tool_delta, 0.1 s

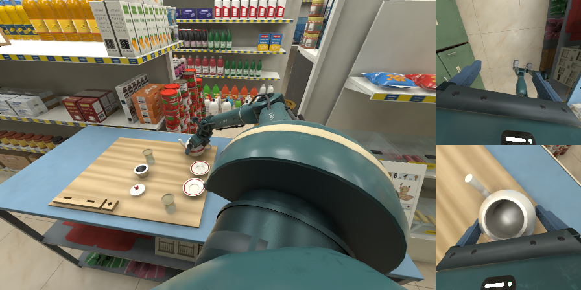R -117 540 675, -39 87 31, 62 0 79, 110. L -545 251 -223, 0 100 0, 45 0 89, 110. Base. Head -63 38. Camera 1384, 0 62 79, 100 0 0

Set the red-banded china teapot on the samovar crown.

R500500499500500500486 L500500500 B500500500 E501500
